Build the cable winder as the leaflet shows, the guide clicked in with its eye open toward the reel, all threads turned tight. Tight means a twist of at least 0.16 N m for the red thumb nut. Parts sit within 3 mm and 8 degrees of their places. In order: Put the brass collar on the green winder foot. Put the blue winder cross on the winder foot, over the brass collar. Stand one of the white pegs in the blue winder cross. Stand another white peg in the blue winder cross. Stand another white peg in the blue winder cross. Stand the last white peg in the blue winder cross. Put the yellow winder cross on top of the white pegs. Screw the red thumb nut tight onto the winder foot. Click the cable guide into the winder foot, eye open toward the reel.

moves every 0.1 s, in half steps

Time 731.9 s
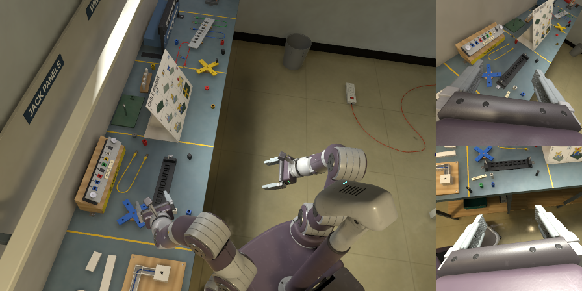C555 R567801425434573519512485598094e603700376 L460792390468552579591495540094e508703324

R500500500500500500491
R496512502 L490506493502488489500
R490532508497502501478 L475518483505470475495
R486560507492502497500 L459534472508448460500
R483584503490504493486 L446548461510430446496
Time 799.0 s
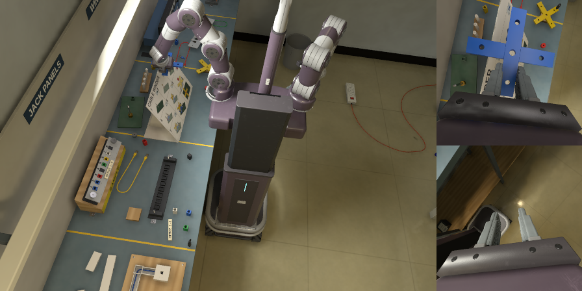C555 R620843588467586538576501566036e636724559 L455812580505585552600500492027e489704542

L394476474500480500500
L391488472502480502500
L391506472502480502500
L395522470500482502500
L405540466500486502500
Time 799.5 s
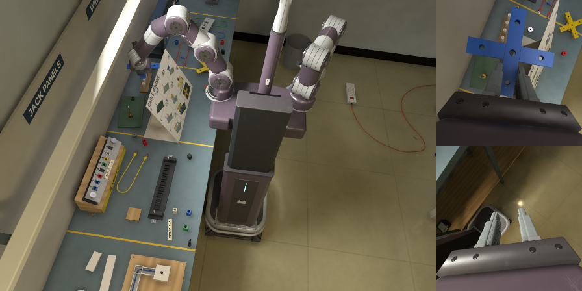C555 R620843588467586538575501566036e636724559 L425812573496585553599499510027e476710539

L414556463500490502500
L426570459
L440580458
L456588455498502502500
L471594451496504503500
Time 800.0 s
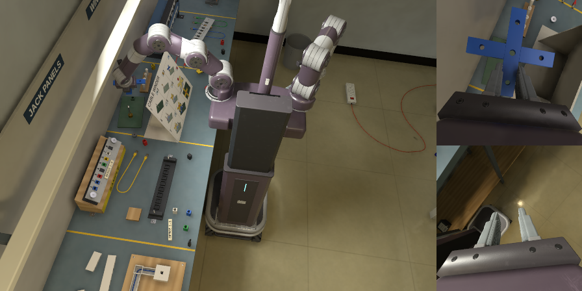C555 R620843588467587538575500566036e636724559 L409832562495585552599499512027e458727533

L487596449496508503500
L499596446498510502500
L511590444496508501500
L519580445496506501500
L522560455496504501500
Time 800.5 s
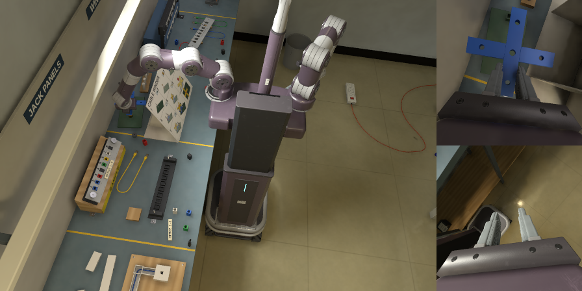C555 R620843588467587538576500566036e636724559 L410855548498586550600499505027e449745525

L518540467498504500500
L512520482
L505506495
hold
hold
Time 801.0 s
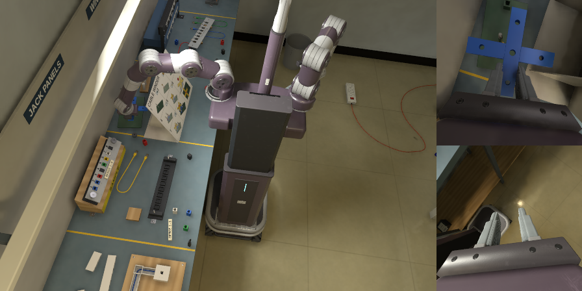C555 R620843588467587538576500566036e636724559 L411859545499587550600499504027e448750522

hold
hold
L504496501
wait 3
L487502520
L473506536500498502500
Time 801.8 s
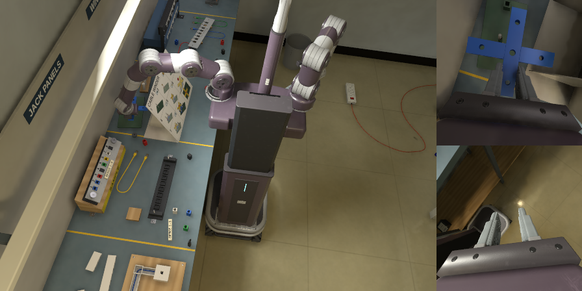C555 R620843588467587538576500566036e636724559 L410859546499587550600499504027e448750523

L466510545
L467512541
L479518525
L491522511
L500514502
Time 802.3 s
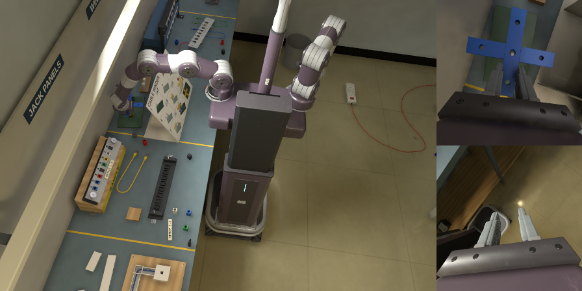C555 R620843588467587538575500566036e636724559 L403863554498587550600500504027e445756528

hold
hold
hold
L502506500
L504512497
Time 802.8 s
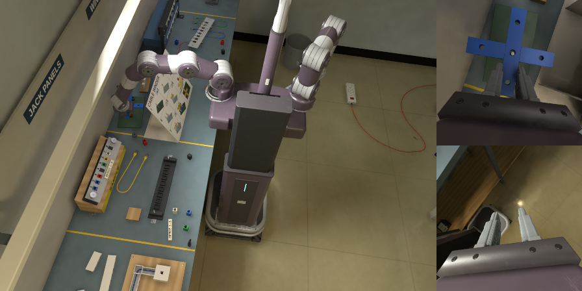C555 R620843588467587538576500566036e636724559 L404865554498587550600500504027e445758528

L504510497
L502506498
L502504500
hold
L502500500
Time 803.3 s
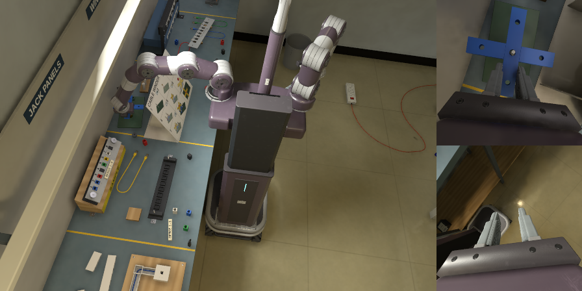C555 R620843588467587538576500566036e636724559 L404867554498587550600500504027e444759528

L502520500
L502542500
L502554500
L502554500
L502540500
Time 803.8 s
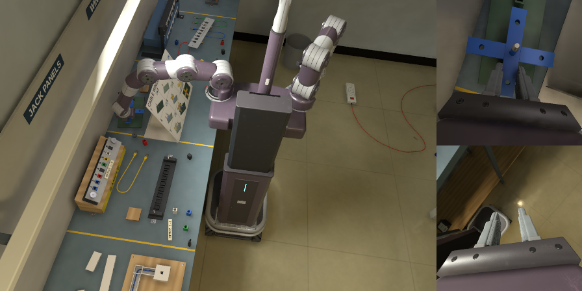C555 R620843588467587538576500566036e636724559 L404877554498587550600500504027e443769528

L502526500
L502512500
hold
hold
hold
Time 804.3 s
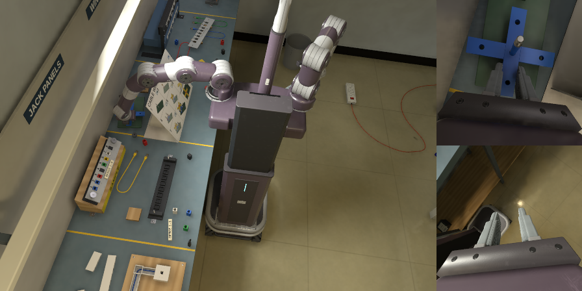C555 R620843588467587538576500566036e636724559 L404881554498587550600500504027e443773528

L502498500500500500514
hold
hold
hold
L501486494
L502466482
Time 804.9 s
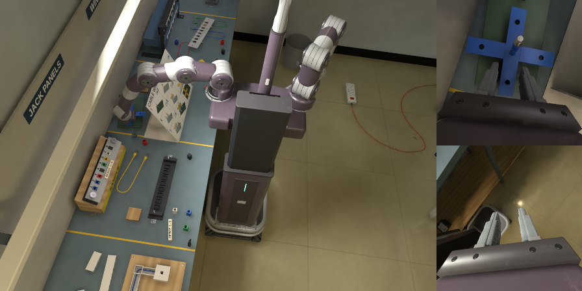C555 R620843588467587538576500566036e636724559 L404880553498587550600500504041e443772527

L503444479
L509430489500502500500
L510422517502504500495
L513422549504506499500
L514426575504508499496
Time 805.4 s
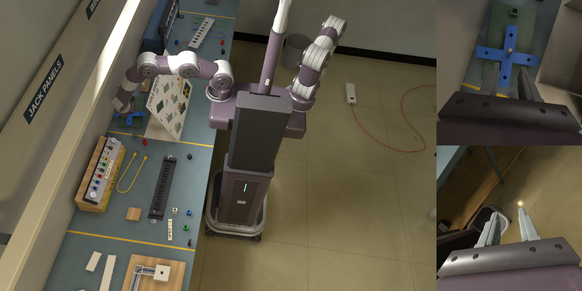C555 R620843588467587538576500566036e636724559 L405863555498586551600501502036e445756528

L515428583504508499500
L516434587504508499500
L518446592504508499500
L519474598504510497500
L519506598502510498500
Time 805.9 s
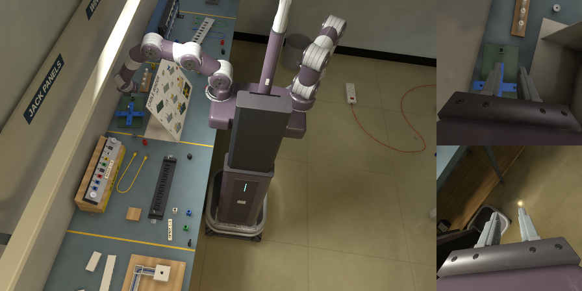C555 R620843588467587538576500566036e636724559 L409849578502585553600500495032e449745542

L517536595500510500497
L516556587498508500497
L515564579496506501500
L514564573496504501500
L512554563498504502500
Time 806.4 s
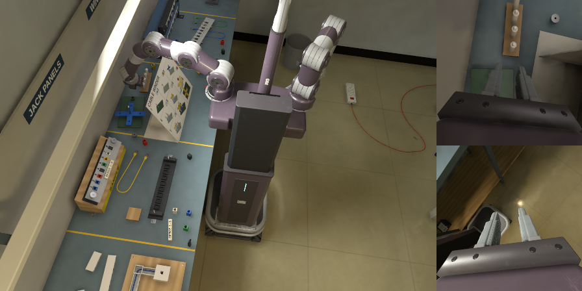C555 R620843588467587538576500566036e636724559 L413863600507586550599499488029e448757558

L510540547498504502500
L505522526
L501508510
hold
hold
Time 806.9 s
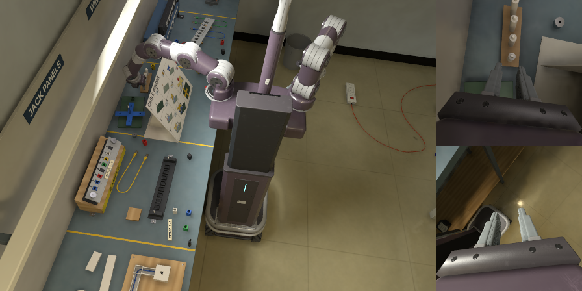C555 R620843588467587538576500566036e636724559 L414869607507587549599500487029e448763563

L502498498
hold
L502498498
L501498496
hold
hold
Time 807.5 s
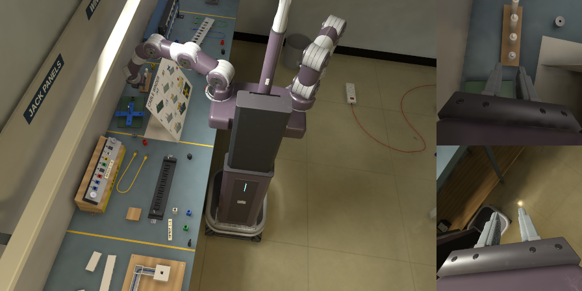C555 R620843588467587538576500566036e636724559 L414869606507587549599500487029e448763563

hold
L506514513
L510530527
L510538529
L505534526
L505532520
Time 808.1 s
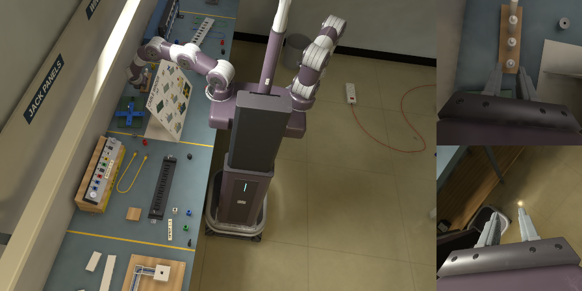C555 R620843588467587538576500566036e636724559 L415876612507587549599499487029e449770566

L504526516
L503516508
hold
hold
hold
